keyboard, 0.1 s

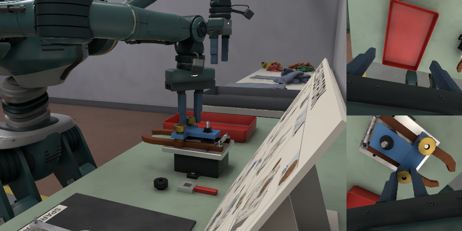R 38 188 738, 0 100 0, -93 0 -37, 27. L 145 63 997, 0 100 0, -40 0 -92, 110. Base. Camera 294, 0 24 97, 100 2 0

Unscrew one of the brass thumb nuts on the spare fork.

R> q13 x10
